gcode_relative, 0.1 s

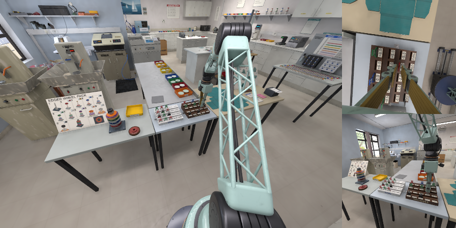R 867 -436 92, 0 0 -100, -100 0 0, 18. Camera 60 182 786, 72 -25 -65, -33 -94 0

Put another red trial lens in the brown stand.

G91 G1 X-1.6 Y11.7 Z9.9
